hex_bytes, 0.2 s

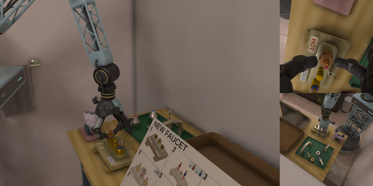R -133 573 973, 0 100 0, 72 0 69, 36, tips 0 -31 158, 30 102 174, 0 28 160, -30 96 176. Camera 1453, 0 36 93, 100 1 0

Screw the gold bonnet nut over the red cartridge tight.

7FF7FF8008077FF29EC0A8008008008008887A58008008008008D778B
